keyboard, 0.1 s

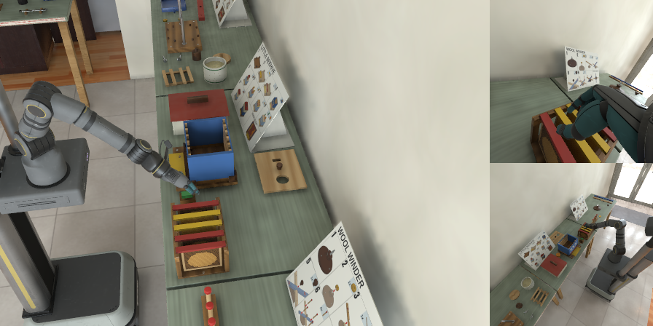R -171 1151 1093, 45 86 24, 64 -12 -76, 16, tips 13 19 105, 13 59 105, 5 36 63. Base. Camera 1350, 0 69 73, 100 0 0

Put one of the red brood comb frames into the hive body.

> d3 f2 s19 i2 e4 l1
